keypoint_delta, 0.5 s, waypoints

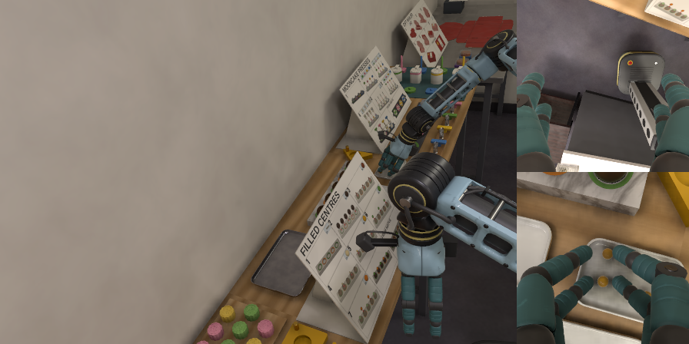R 274 941 1278, -48 86 13, 27 0 96, 19, tips 19 -18 131, 19 17 131, -19 18 131, -19 -18 131. L 145 598 464, 0 100 0, 23 0 97, 112, tips 19 66 131, 19 -66 131, -19 -66 131, -19 66 131. Base. Camera 1823, -11 56 82, 98 19 0

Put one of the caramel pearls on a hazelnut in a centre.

R501504500502500506499500495t500505500i500495500m500496500r500504500 L500500500 B500500500
